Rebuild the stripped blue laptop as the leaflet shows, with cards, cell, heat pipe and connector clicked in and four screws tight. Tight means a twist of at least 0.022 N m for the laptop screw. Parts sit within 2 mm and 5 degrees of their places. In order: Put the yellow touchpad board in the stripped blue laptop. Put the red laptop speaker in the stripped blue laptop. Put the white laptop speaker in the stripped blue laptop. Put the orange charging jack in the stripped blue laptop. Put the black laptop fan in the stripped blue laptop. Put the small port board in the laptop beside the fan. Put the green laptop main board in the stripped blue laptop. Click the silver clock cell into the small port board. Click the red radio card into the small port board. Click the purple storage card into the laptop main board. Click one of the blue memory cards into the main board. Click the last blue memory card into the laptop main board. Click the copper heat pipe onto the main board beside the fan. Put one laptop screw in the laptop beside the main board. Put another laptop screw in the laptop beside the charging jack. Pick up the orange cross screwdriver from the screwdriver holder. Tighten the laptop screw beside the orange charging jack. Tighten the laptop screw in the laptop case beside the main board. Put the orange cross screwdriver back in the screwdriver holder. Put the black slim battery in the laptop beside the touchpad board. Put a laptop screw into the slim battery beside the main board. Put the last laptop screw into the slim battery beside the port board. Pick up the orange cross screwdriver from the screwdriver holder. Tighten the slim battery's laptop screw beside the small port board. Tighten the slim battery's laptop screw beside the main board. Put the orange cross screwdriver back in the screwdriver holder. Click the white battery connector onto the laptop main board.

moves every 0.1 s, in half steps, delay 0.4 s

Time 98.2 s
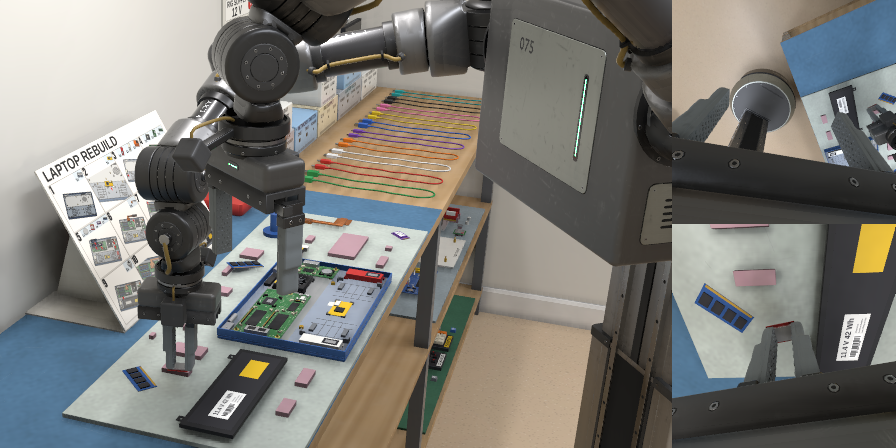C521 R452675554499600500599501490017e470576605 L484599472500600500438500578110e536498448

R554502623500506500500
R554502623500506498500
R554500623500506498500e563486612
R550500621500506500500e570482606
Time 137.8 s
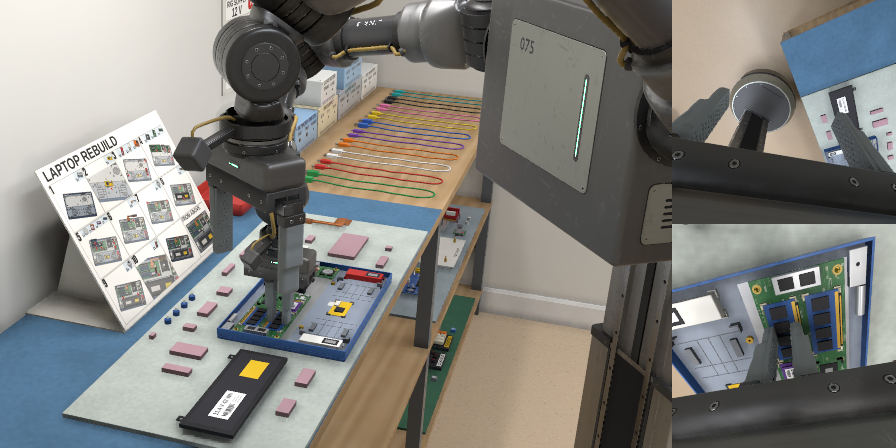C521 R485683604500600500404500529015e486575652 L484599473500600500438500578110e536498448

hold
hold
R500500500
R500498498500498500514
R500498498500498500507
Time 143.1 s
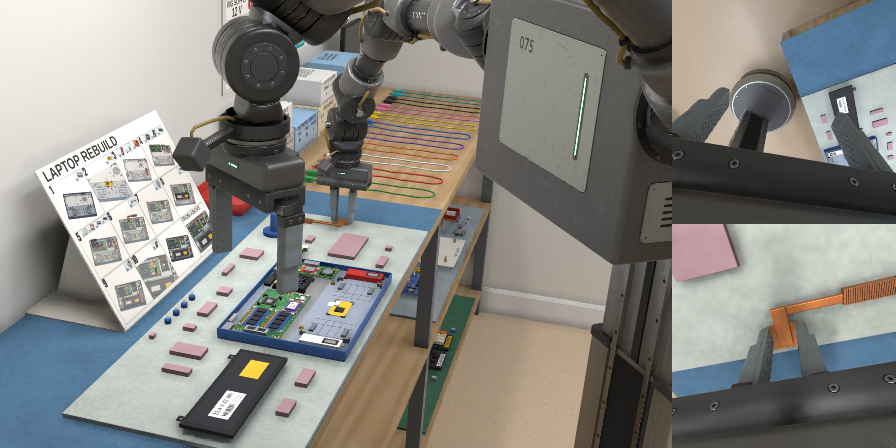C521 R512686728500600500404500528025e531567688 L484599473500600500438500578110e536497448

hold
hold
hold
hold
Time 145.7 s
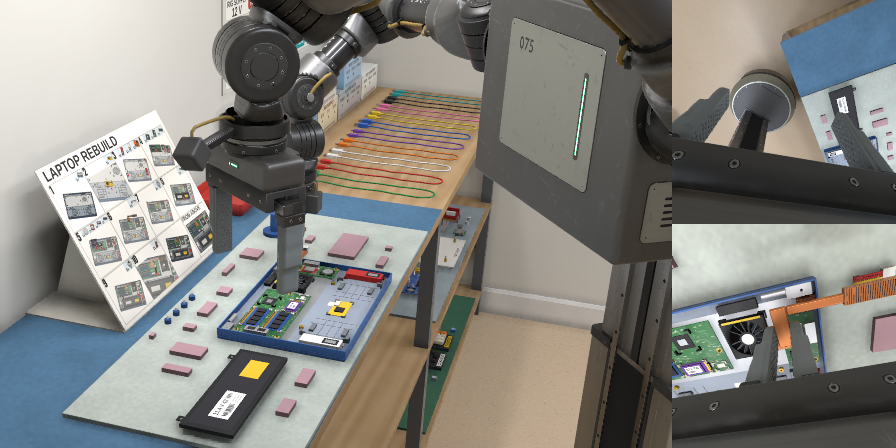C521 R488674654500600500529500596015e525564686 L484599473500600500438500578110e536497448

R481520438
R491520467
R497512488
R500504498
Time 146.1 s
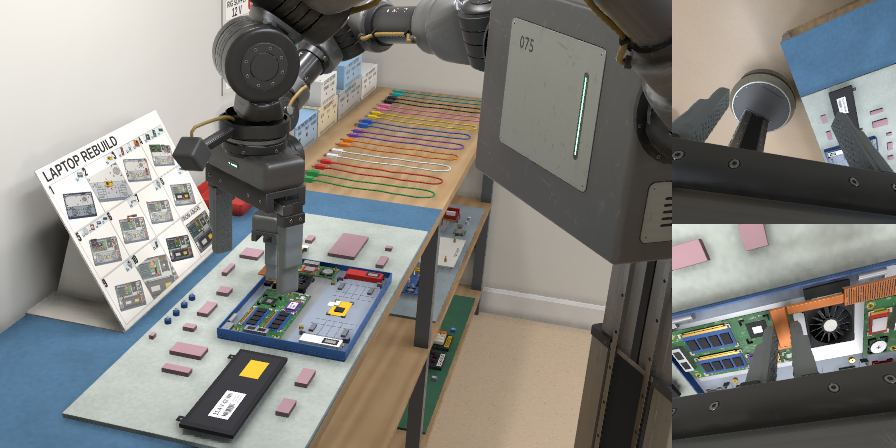C521 R480675630500600500529500596015e507570675 L484599472500600500438500578110e536497448

hold
hold
hold
R500504500
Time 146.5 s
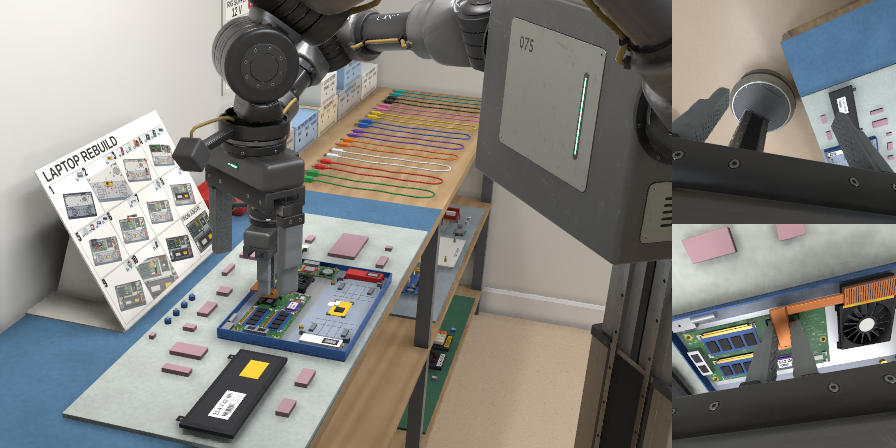C521 R478679623500600500529500596015e500574668 L484599473500600500438500578110e536497448

R500508500
R500512500
R502514498
R502514498
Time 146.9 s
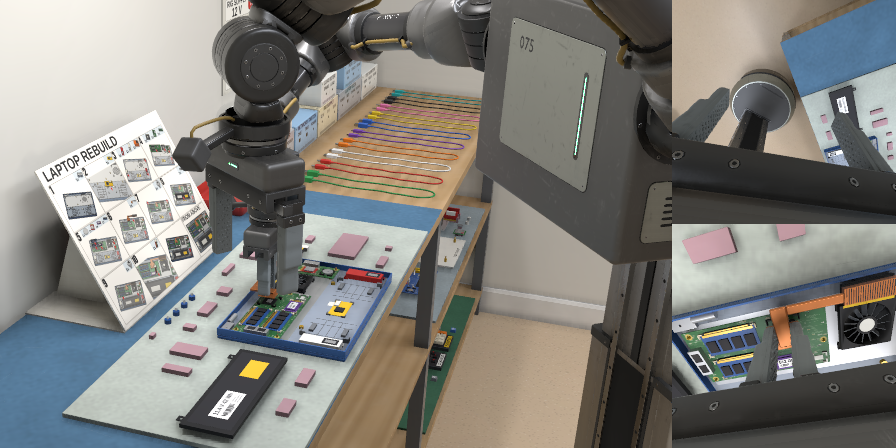C521 R478679623500600500529500596015e500574669 L484599472500600500438500578110e536497448

R500512500
R500508500
R500506500
R500506498
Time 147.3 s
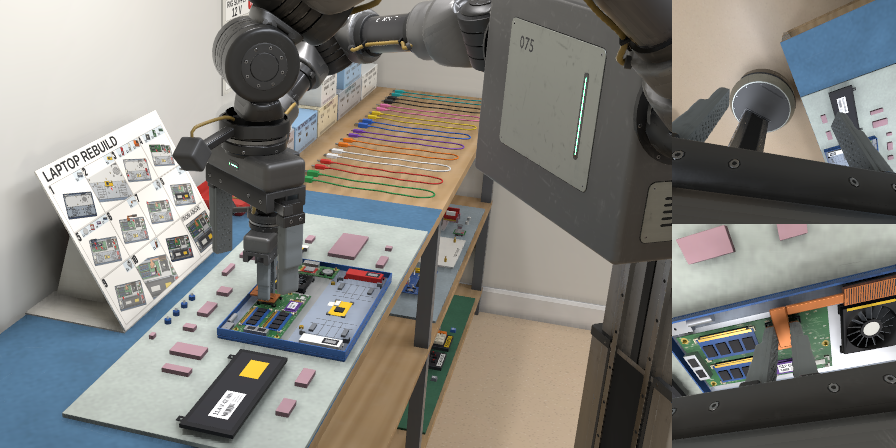C521 R478681623500600500528500596015e500575668 L484599473500600500438500578110e536497448

hold
R500504498
R500502498
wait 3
R500500500
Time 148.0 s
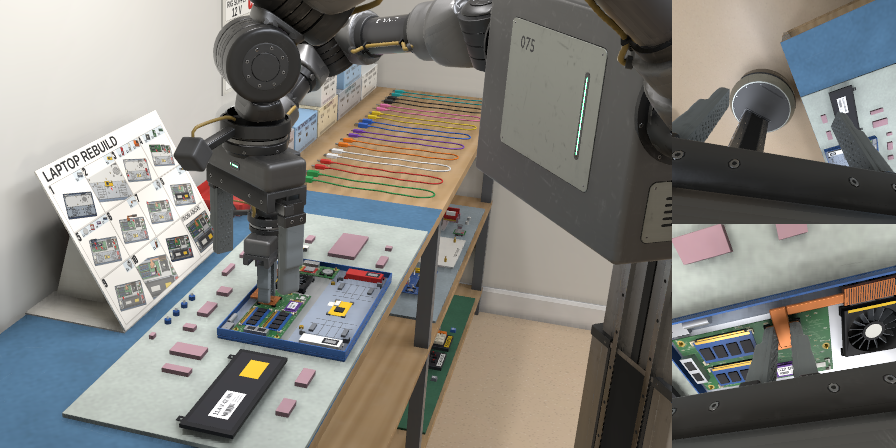C521 R478682623500600500528500596015e500576667 L484599473500600500438500578110e536497448

R500498500500500500514
R500498500500500500505
hold
hold
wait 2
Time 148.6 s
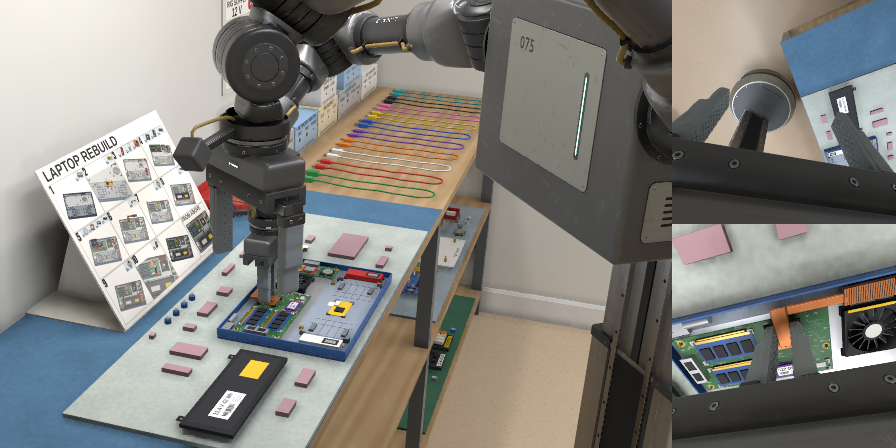C521 R478682623500600500528500596015e500576667 L484599473500600500438500578110e536497448

R500496500
R500490500
R500478498
R498470498500502500500
R490468495498510500500
R479470488494524500496
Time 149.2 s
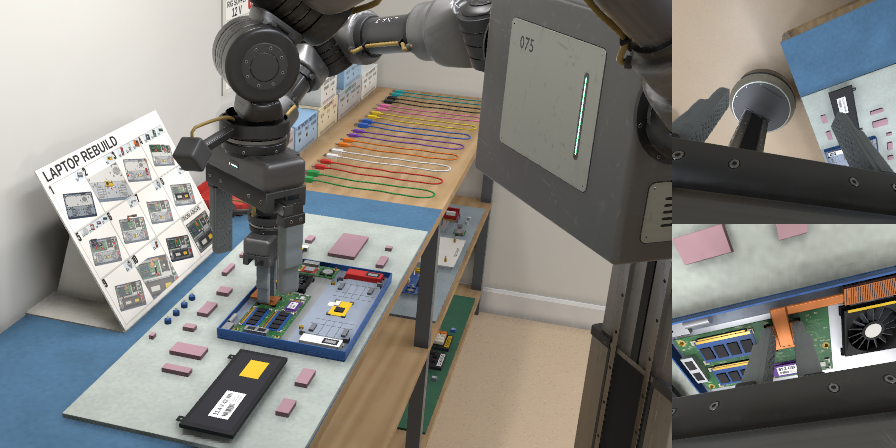C521 R478682623500600500528500596020e500576668 L484599473500600500438500578110e536497448

R457482480490548501500
R436492471484570501500
R417500461478590498506
R405500454474602496500
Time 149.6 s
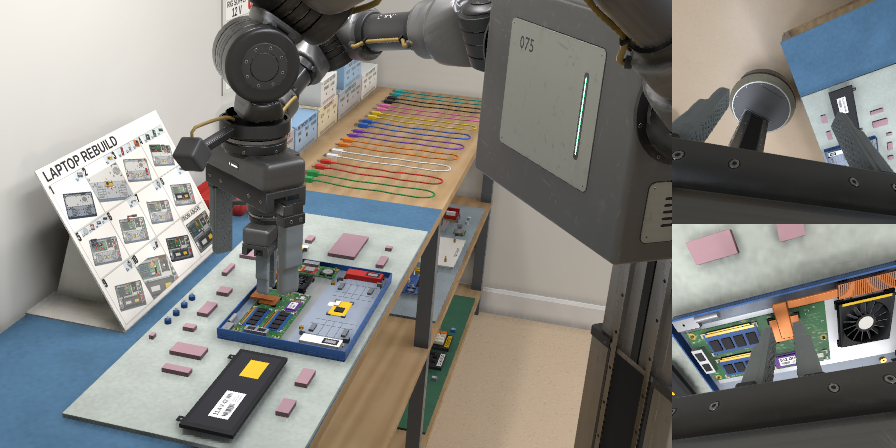C521 R477677623500600500531500595020e500574669 L484599473500600500438500578110e536497448

R401500454475606490500e473514468
R402498452473606486500e471516463
R405500456473600484500e475520464
R419508461475588484500
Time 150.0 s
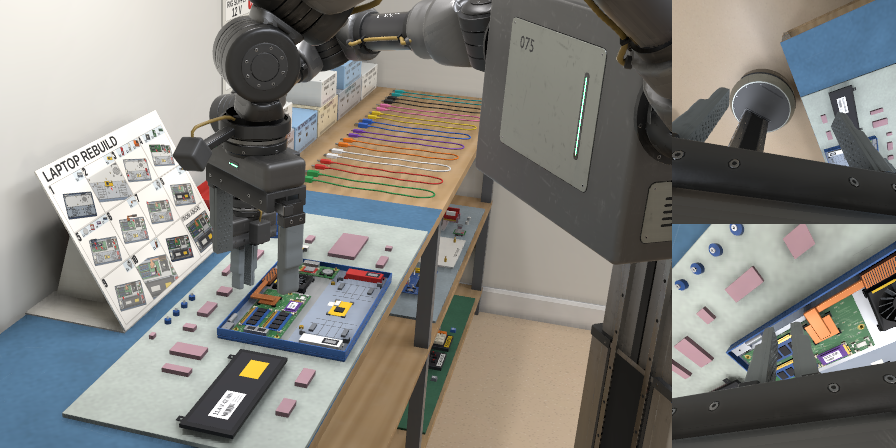C521 R466674618498599490569509572016e499574667 L484599473500600500438500578110e536497448

R438520471481566486500
R461530481487542491500
R481530492492522495500
R494522498
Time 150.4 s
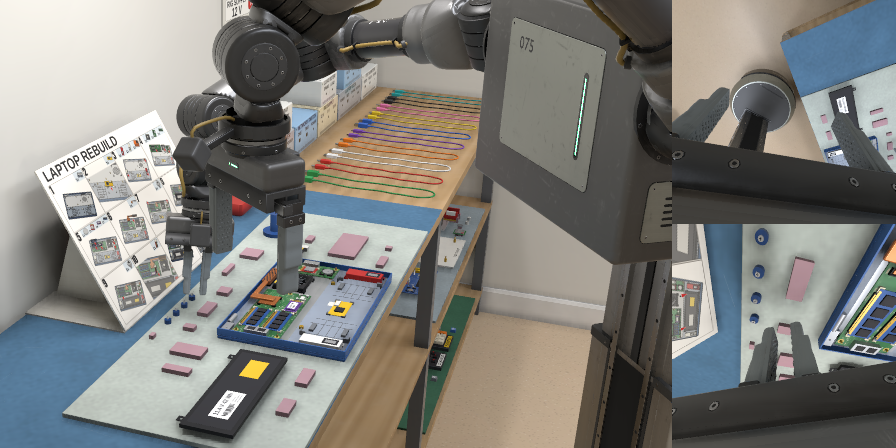C521 R446674608494597475599508506016e493578660 L484599473500600500438500578110e536497448

hold
R502504500
hold
hold
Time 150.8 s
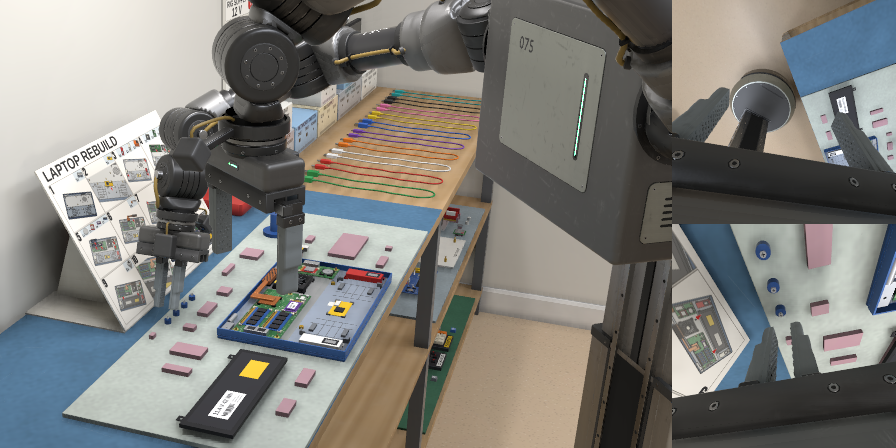C521 R437679604491594467596499472016e490584654 L484599473500600500438500578110e536497448

hold
R500502500
R500506500
R502510498
R502512498
R502512500
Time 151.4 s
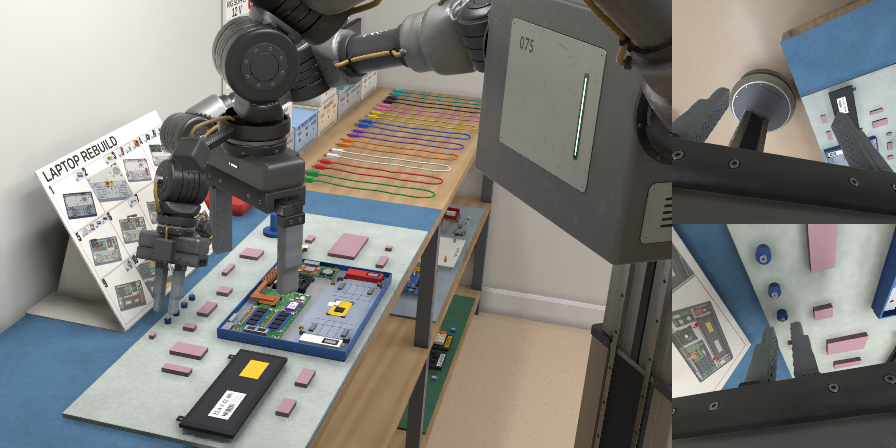C521 R437681604491594467596499472016e490585654 L484599473500600500438500578110e536497448

R500508500502500502500
hold
hold
hold
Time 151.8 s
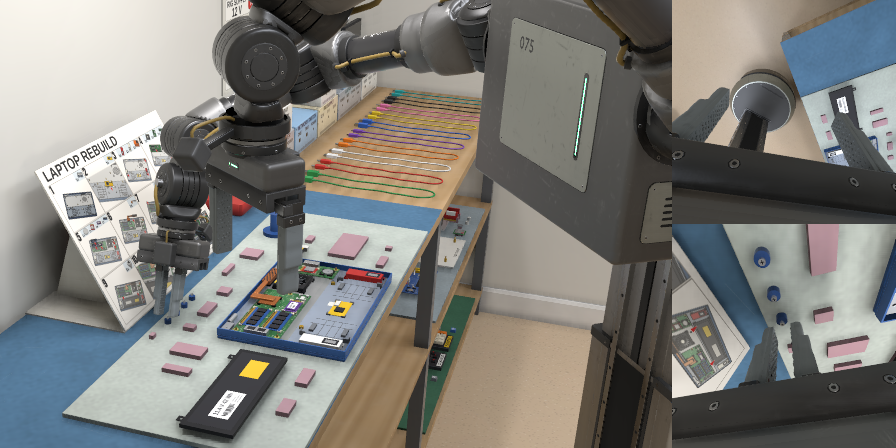C521 R437683604491594467596499472016e490586653 L484599473500600500438500578110e536497448

R500500500500500500484
hold
hold
hold
hold
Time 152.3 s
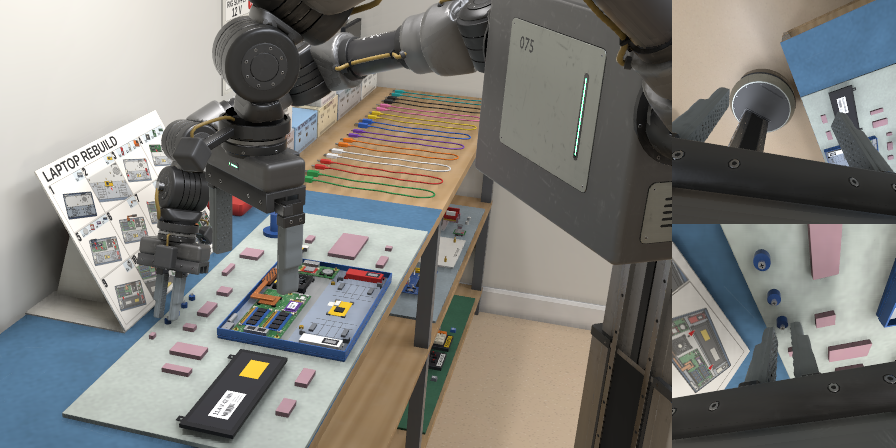C521 R437684604490594468596501472016e490586653 L484599473500600500438500578110e536497448

hold
hold
hold
R502484500
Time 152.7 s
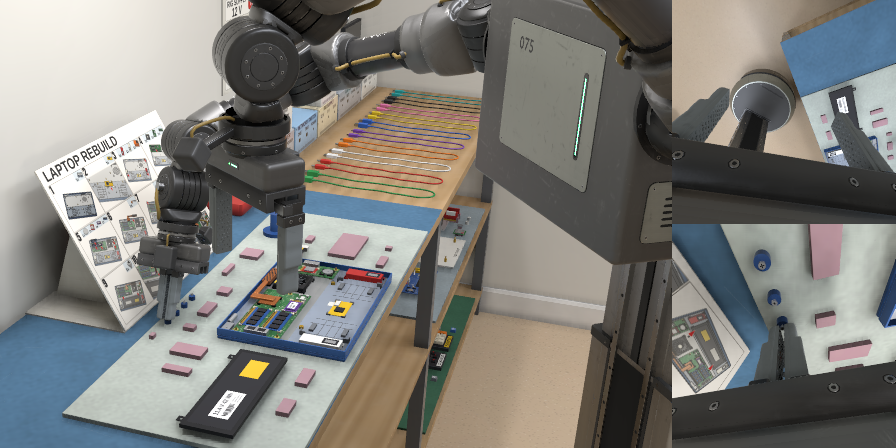C521 R437684604490594468596501472003e490586653 L484599473500600500438500578110e536497448

R504466498500496500500
R512452495500480500500
R527450490500458500500
R545464486500430498500
R560486481500408498500
R566498477500394498500e467480461
R570500480500388498500e464478453
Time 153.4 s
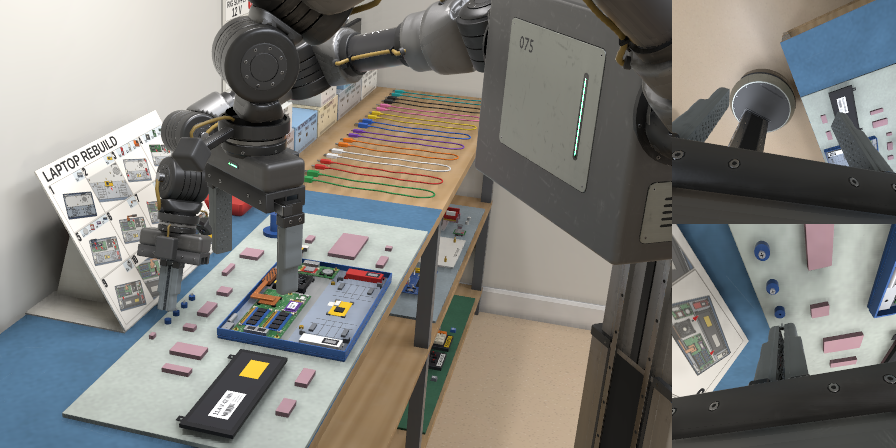C521 R438678604491594467597501477003e491583655 L484599473500600500438500578110e536497448

R570500482500388498500e462478447
R567502485500390498500
R555512488500406500500
R541522491500428500500
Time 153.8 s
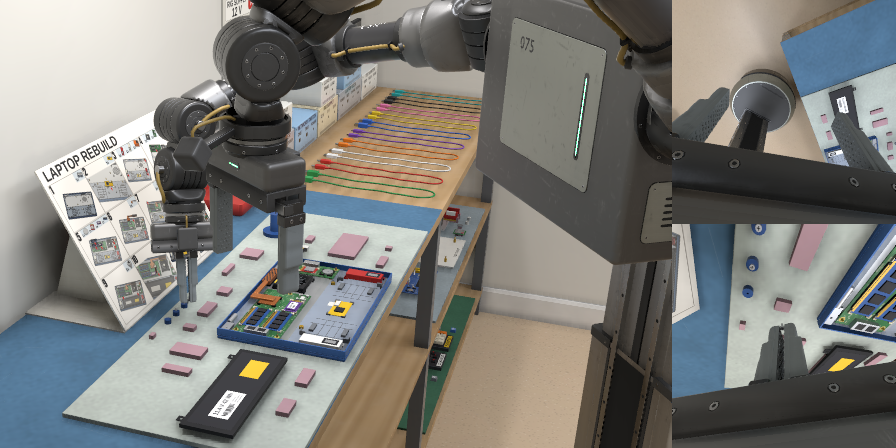C521 R449674600511594468594501534003e487579652 L484599473500600500438500578110e536497448

R524526496502458500500
R512522499502480500500
R504512500500494500500
R502506500
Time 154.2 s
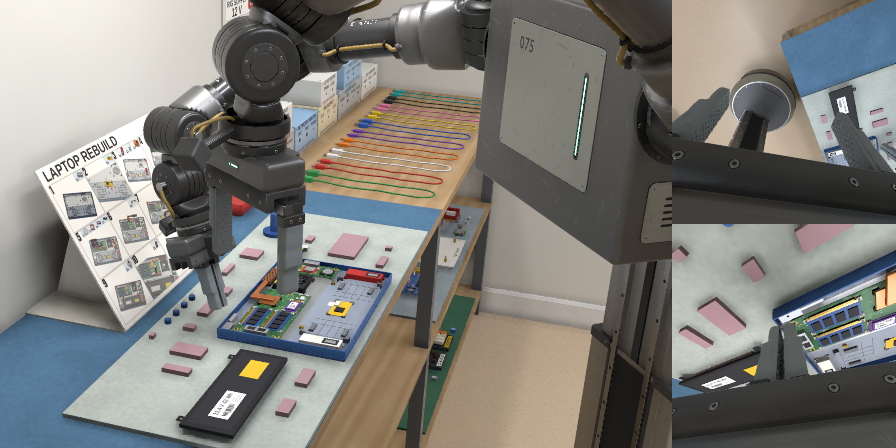C521 R462675597530594484547500588003e480575642 L484599472500600500438500578110e536497448

hold
hold
hold
R500502500
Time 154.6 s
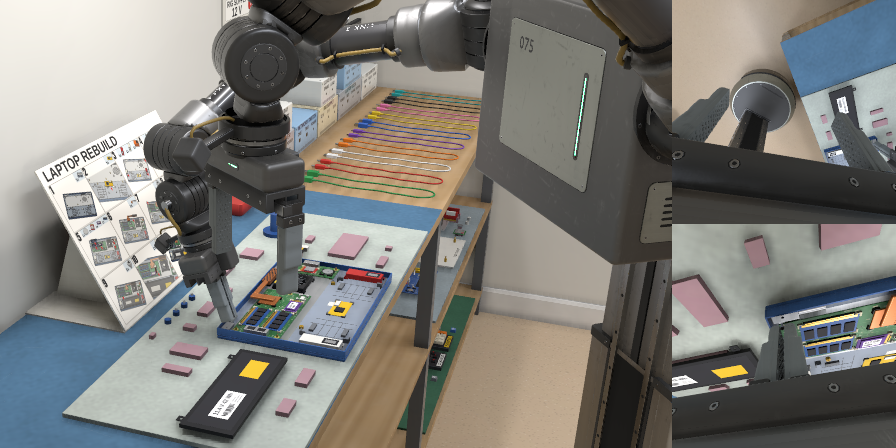C521 R465679597533594491529500596003e479577637 L484599473500600500438500578110e536497448

R502504500
R502508500
R502508498
hold
R500504500
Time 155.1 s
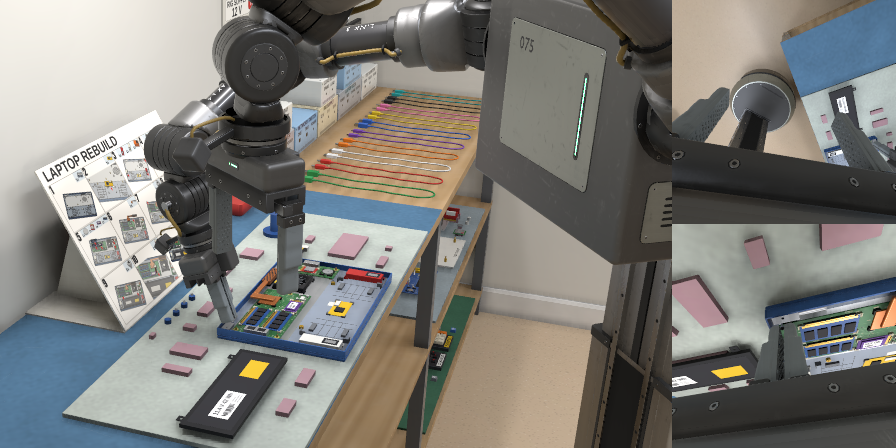C521 R465679597532594491529500596003e479577637 L484599472500600500438500578110e536497448

R500504500
R500506500
hold
R500504500
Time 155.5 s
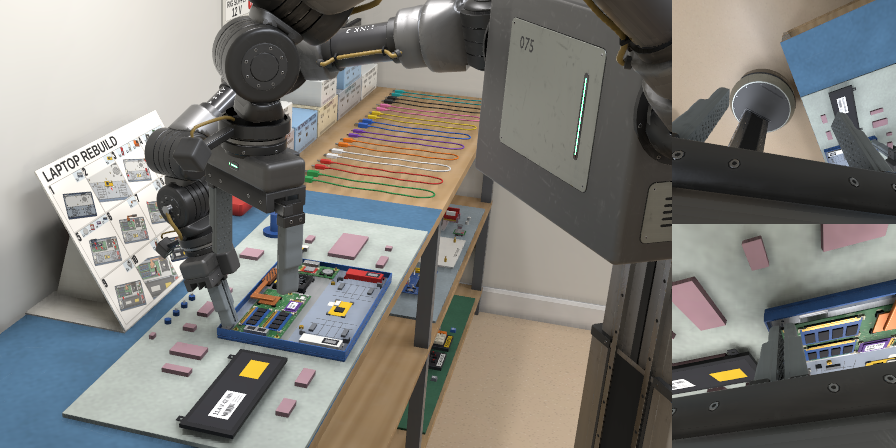C521 R465681597533594491529500596003e479578637 L484599473500600500438500578110e536497448

hold
hold
R500502500
R500500500
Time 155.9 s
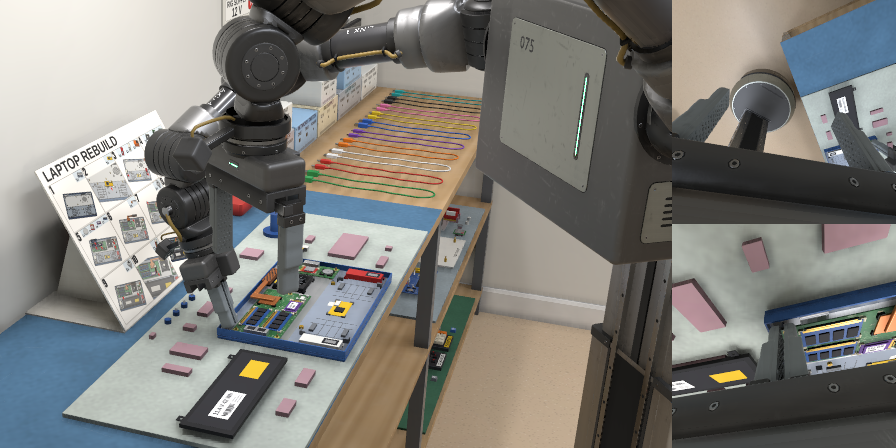C521 R465681597533594490529500596003e479579636 L484599473500600500438500578110e536497448

R500494500
R500488500
R500486498
R500490498
hold
R500498500
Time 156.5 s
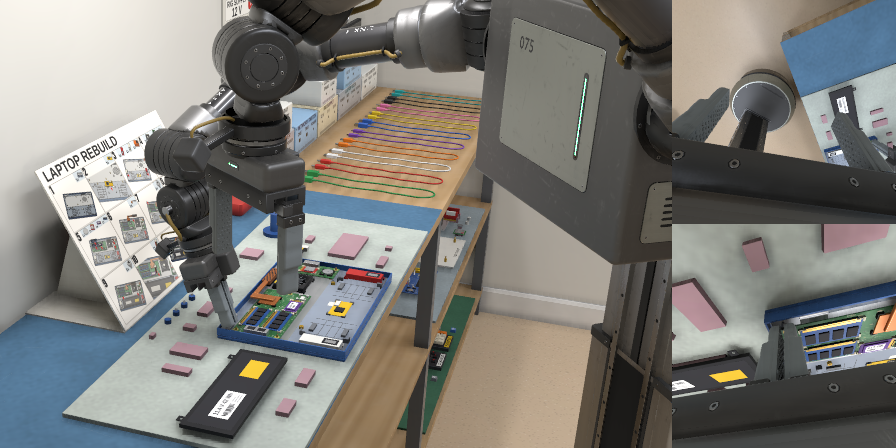C521 R465681597532594490529500596003e479579637 L484599473500600500438500578110e536497448

hold
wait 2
R502502502
R502506502
R502508502
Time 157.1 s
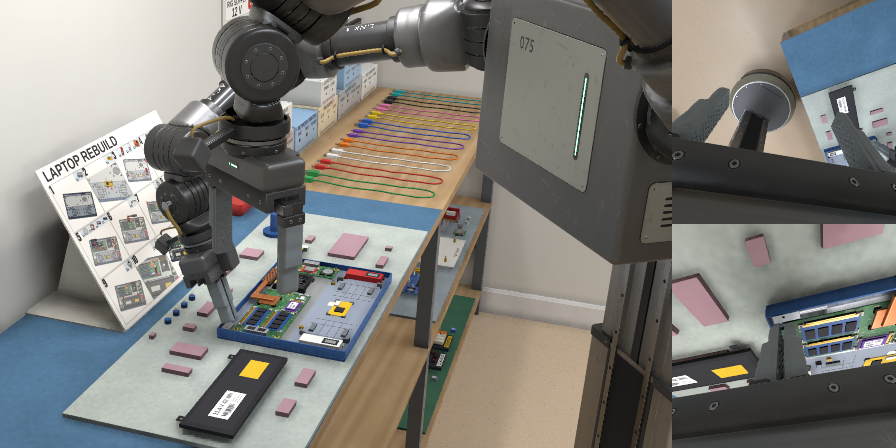C521 R465679596532594490529500596003e479577637 L484599473500600500438500578110e536497448

R502508502
R502506500
R500504500
R500504500
R500506500
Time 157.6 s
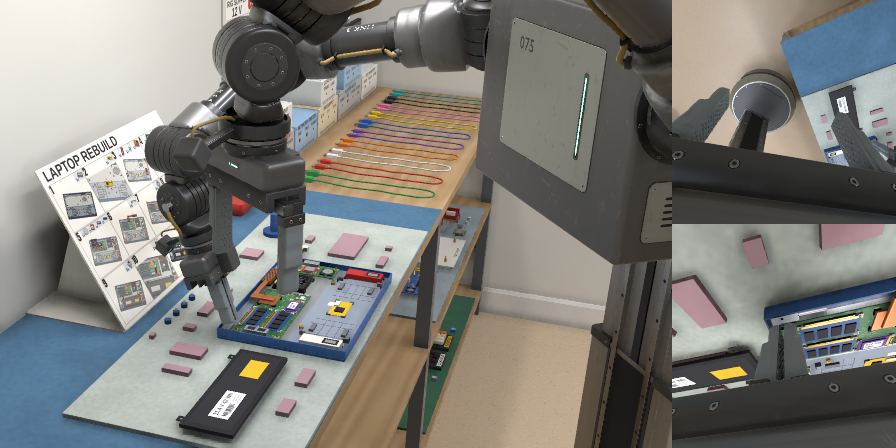C521 R465680597533594490529500596003e479578637 L484599473500600500438500578110e536497448

R500506500
R500504500
hold
hold
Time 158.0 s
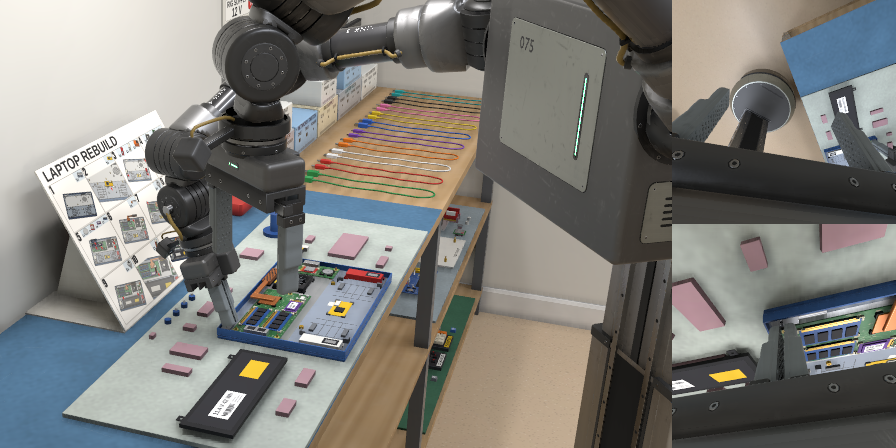C521 R465681597532594490529500596003e479579637 L484599473500600500438500578110e536497448

R502500500
hold
hold
R502500500500500500514
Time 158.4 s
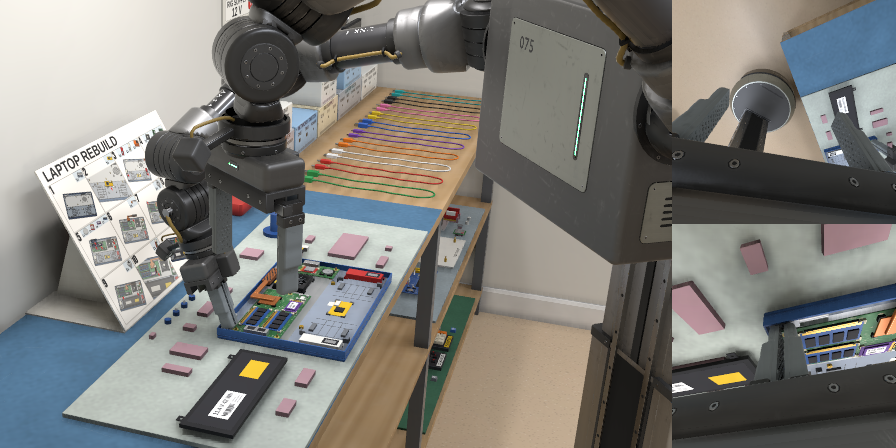C521 R465682597532594490529500596003e479579637 L484599473500600500438500578110e536497448

R502500500500500500506
hold
hold
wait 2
R500494500
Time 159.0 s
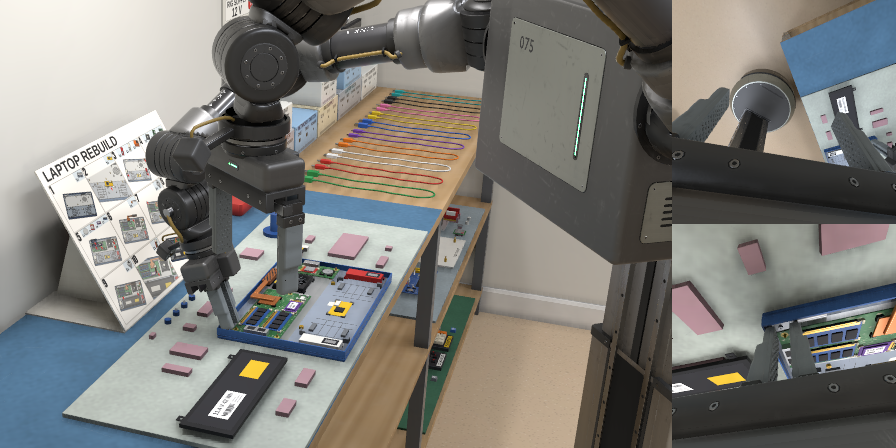C521 R465682597532594491529500596009e479579637 L484599473500600500438500578110e536497448

R500488500
R500476500
R498468500500502500500
R496466506500510500500
R491468515500524500507
R479480530500548500500
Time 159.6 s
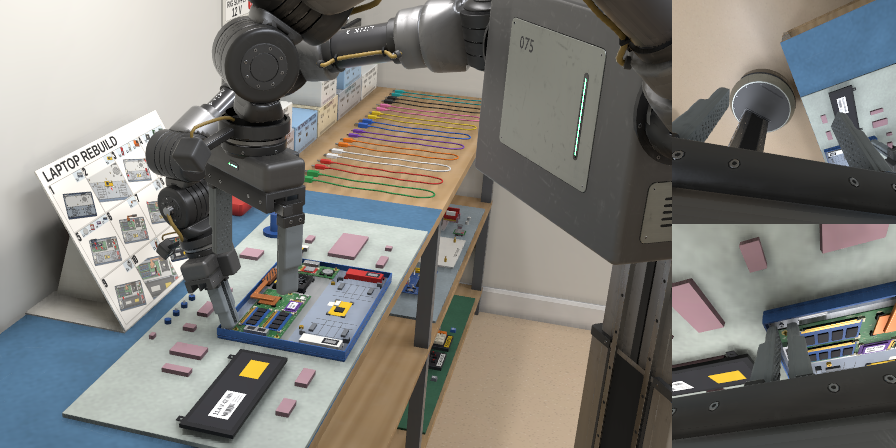C521 R465681597532594490529500596009e479579637 L484599473500600500438500578110e536497448

R468492546500570500500
R459500561500590498500
R452500568498602500500
R448500574498608500500e554500575
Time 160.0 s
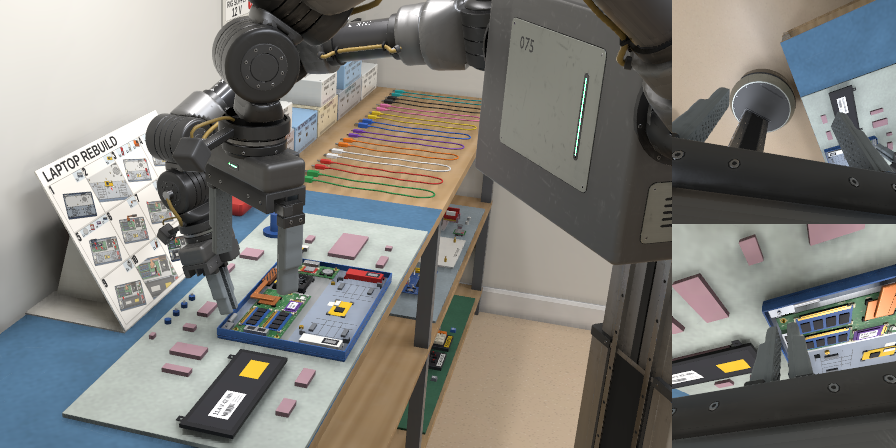C521 R465675598531594488536500593009e480575641 L484599472500600500438500578110e536497448

R448500574500608500500
R452504568500600500500
R457510565500592502500
R466522549500568502500
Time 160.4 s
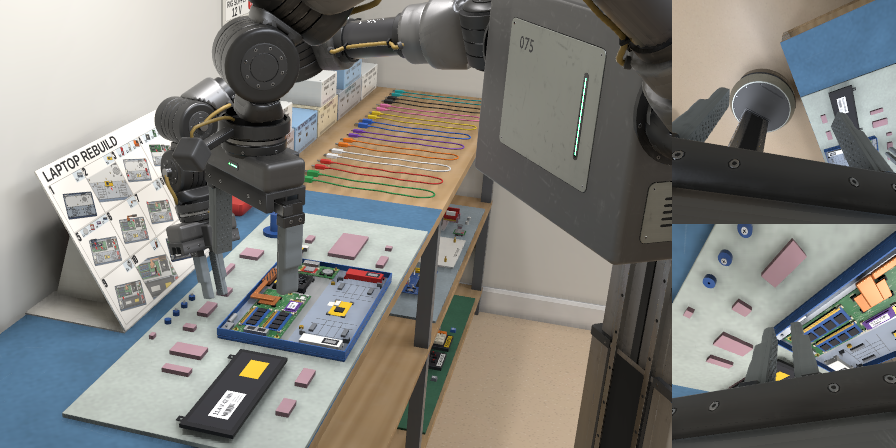C521 R457674609520594473581500559016e488576654 L484599473500600500438500578110e536497448

R477530532500546500500
R489530515500522500500
R496522504
R500512498
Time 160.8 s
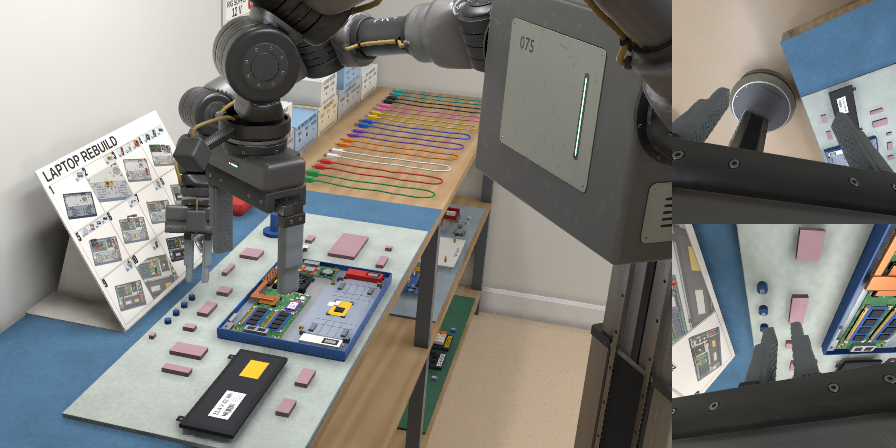C521 R447675623498594466600500492016e498577666 L484599473500600500438500578110e536497448

hold
hold
hold
hold
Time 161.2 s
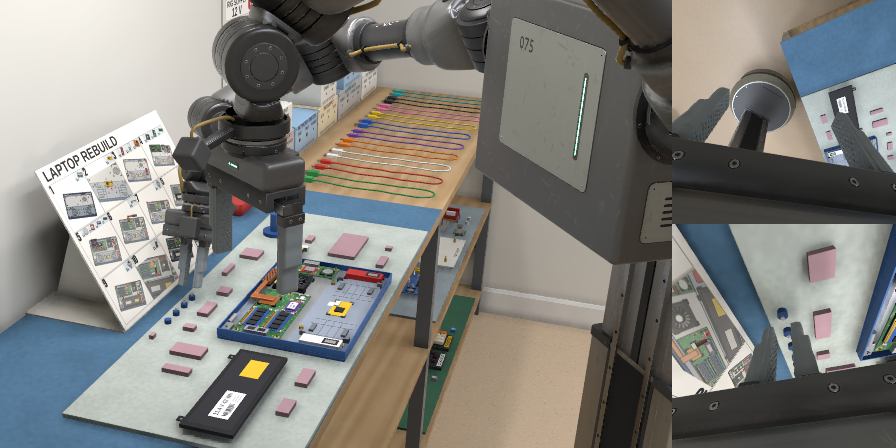C521 R444680627491594467596500472016e500580666 L484599473500600500438500578110e536497448

hold
R500502500
R500504500
R500510498
R500514498500502500500
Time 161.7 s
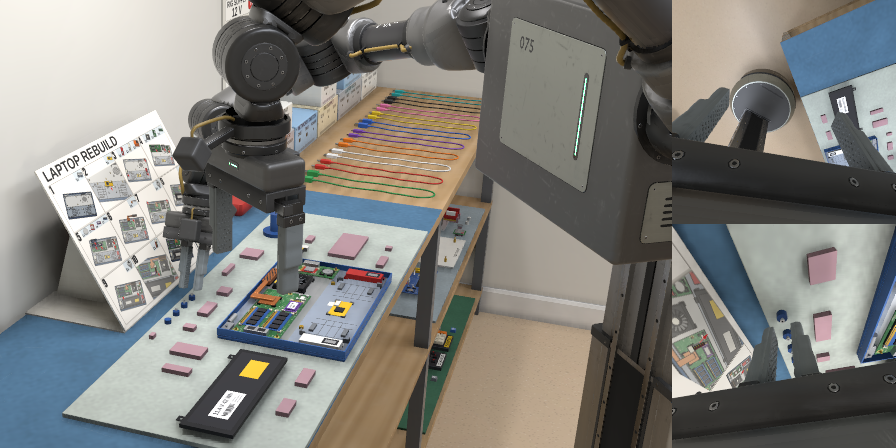C521 R444681627491594467596500472016e500580666 L484599473500600500438500578110e536497448

R500512498
R500508498
hold
hold
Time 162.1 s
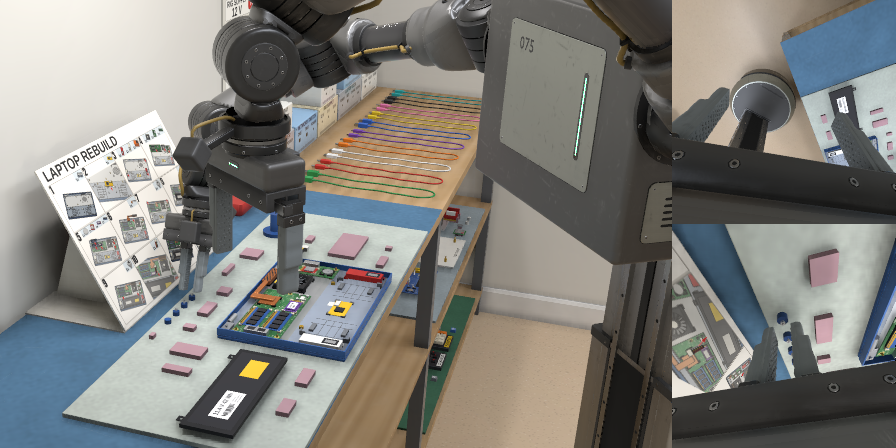C521 R444682627491594467596500472016e499581666 L484599473500600500438500578110e536497448

hold
R500500500500500500484
hold
hold
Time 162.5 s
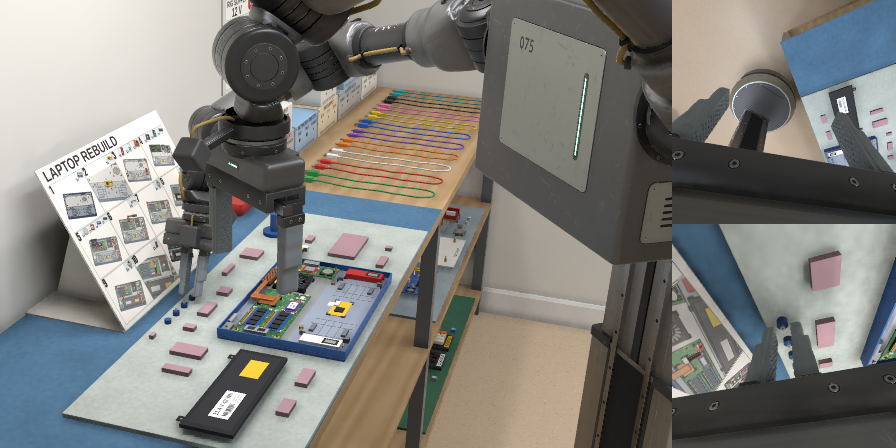C521 R444684627490594467596500471016e499582665 L484599473500600500438500578110e536497448

hold
hold
hold
R502484500500498500500
R506466504500494500500
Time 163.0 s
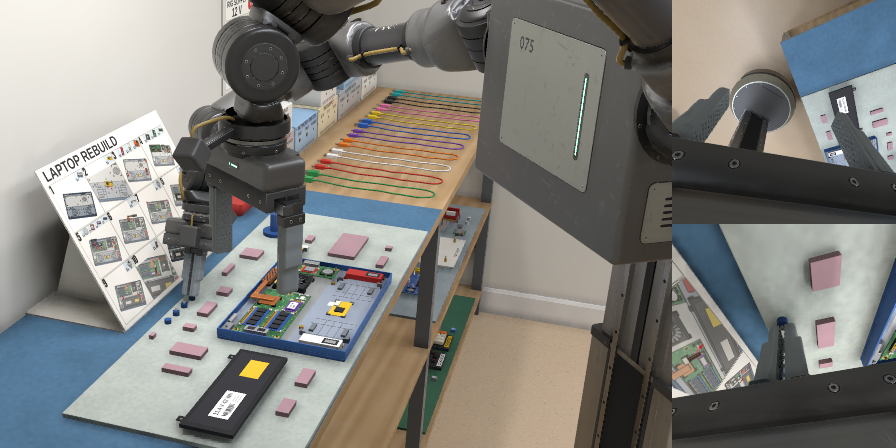C521 R444684627490594467596500471003e499582665 L484599473500600500438500578110e536497448

R519450516500480500500
R539450533500460500500
R566466556500430500500
R586484575500406500500
R599496588500394498500
R604500597500388498500e505476510
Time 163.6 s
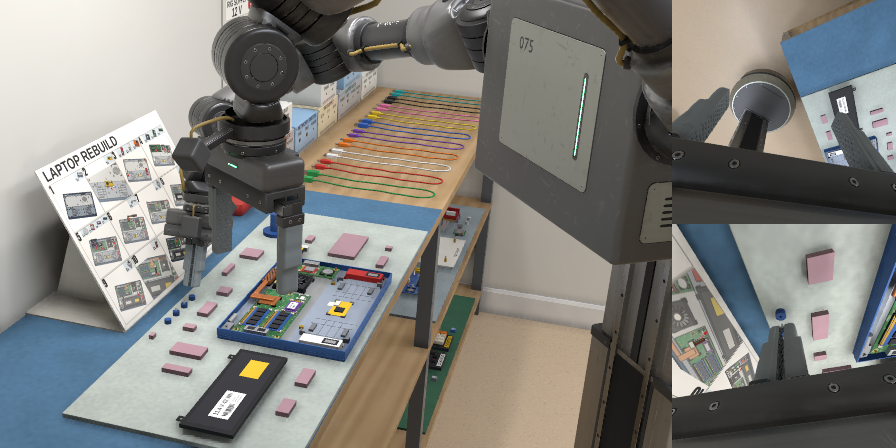C521 R445679628492594467597500477003e501579668 L484599473500600500438500578110e536497448

R604502597500388498500e505474508
R599502594500390498500e513484511
R584512581502406498500e511494509
R563522563502428498500e508500505
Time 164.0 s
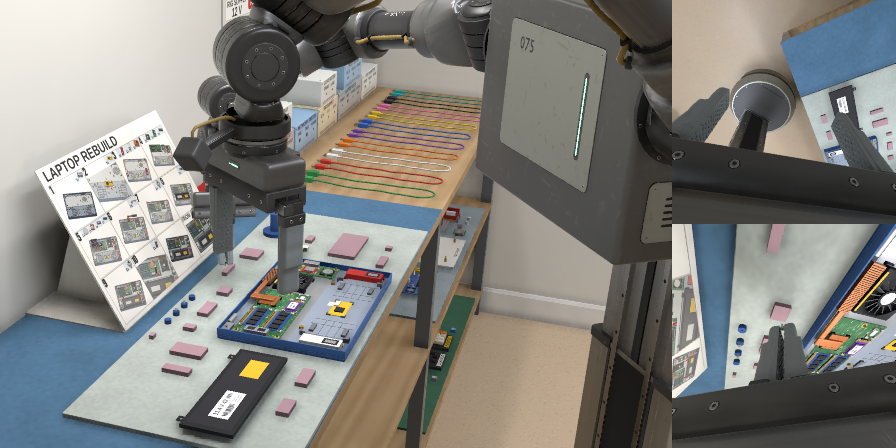C521 R461674642511594468594501534003e504573672 L484599473500600500438500578110e536497448

R539526539502456500500
R516522519500478500500
R506514504
hold
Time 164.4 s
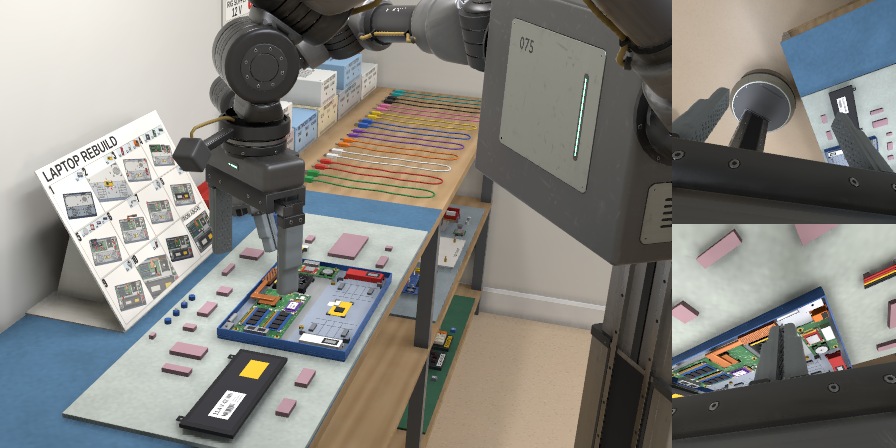C521 R480675660530594483548500588003e507569675 L484599473500600500438500578110e536498448

hold
hold
hold
hold
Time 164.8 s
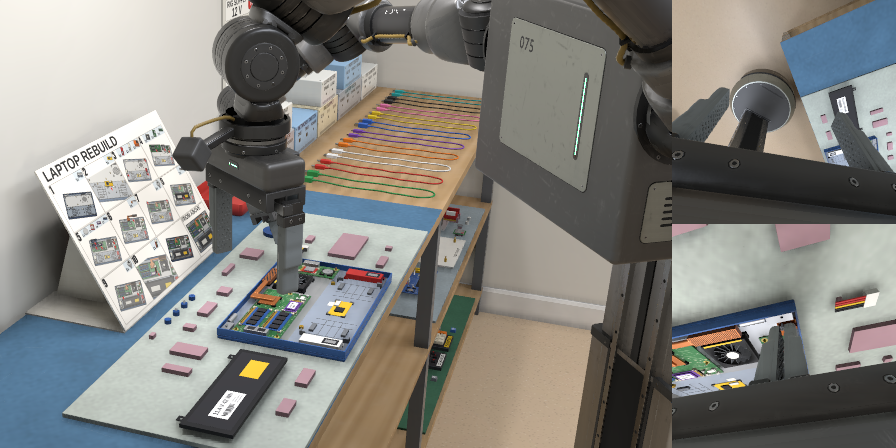C521 R485679665533594490528500596003e506570675 L484599473500600500438500578110e536497448

R498502500
R498504500
R500508500
R500508500
R500506500
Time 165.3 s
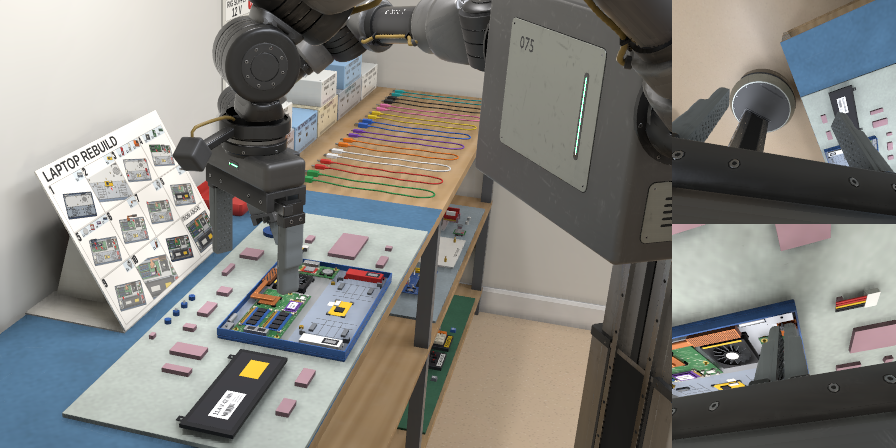C521 R485679665533594490528500596003e507570675 L484599473500600500438500578110e536497448

R500504500
R502504500
R502504500
R500504500
